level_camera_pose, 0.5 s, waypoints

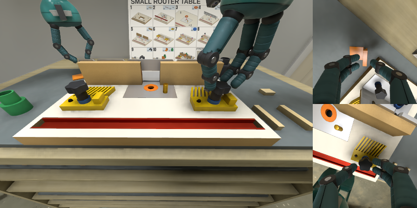R 118 81 175, 0 100 0, 91 0 42, 35, tips 0 -27 145, 12 25 146, -12 25 147. L -273 96 399, 1 100 0, 83 -1 55, 24, tips 0 21 145, 12 -20 147, -12 -20 147. Base. Head 0 38. Camera 178, 0 62 79, 100 0 0
R530520294500600500591500542035t500500500i500500500m500500500 L432524350501600500583499555024t500500500i500500500m500500500 B500500500 E500500

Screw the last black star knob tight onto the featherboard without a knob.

R530520294500600500495500600035i500499500 Lt500501500m500500499
